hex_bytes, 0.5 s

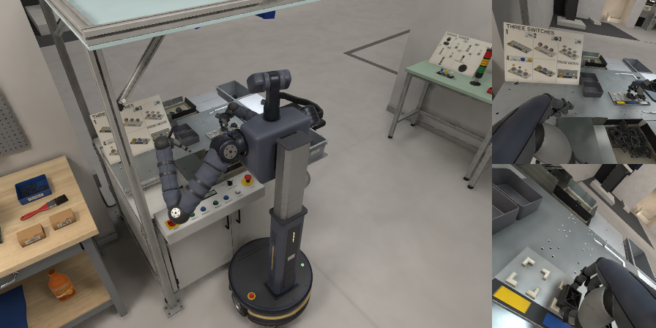R -162 1194 1822, 0 100 1, -56 -1 83, 16, tips 15 26 124, 16 69 125, 6 44 63, -10 43 56, -22 42 51. L -339 989 1347, 54 71 45, 70 -9 -71, 96, tips 15 12 123, 21 -106 124, 4 -106 125, -13 -107 122, -28 -104 102. Base. Camera 1350, -1 64 77, 100 2 0

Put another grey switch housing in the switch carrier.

802803812800800800D347EB7008467E690884A800800800800800800800800800800800800800800800000800800800800800800800800800800800800800800800800800800
